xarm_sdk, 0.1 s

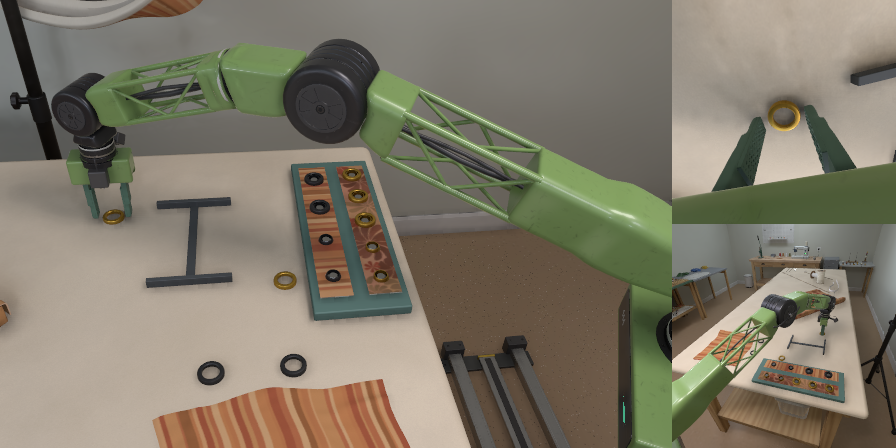R 1161 50 12, 0 0 -100, -88 -47 0, 52. Base. Camera 436 830 784, 24 -74 -62, -94 -34 4
arm.set_servo_cartesian([1161.3, 49.8, 11.9, -180.0, 0.0, -62.2])
arm.set_gripper_position(421)
base.move(0.0, 0.0, 0.0)

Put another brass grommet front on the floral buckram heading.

arm.set_servo_cartesian([1161.3, 49.8, 4.9, -179.9, 0.0, -62.3])
base.move(0.0, 0.1, 0.0)
